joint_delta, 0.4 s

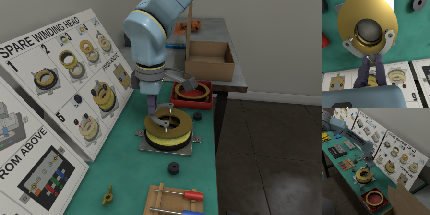R joints 55 38 26 104 -36 50 -29, 463 -304 873, 0 0 -100, 1 100 0, 14. Torso joints 472. Camera 370 122 1171, 13 -82 -56, -99 -16 -1

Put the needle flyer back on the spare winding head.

R499503498501499496502486
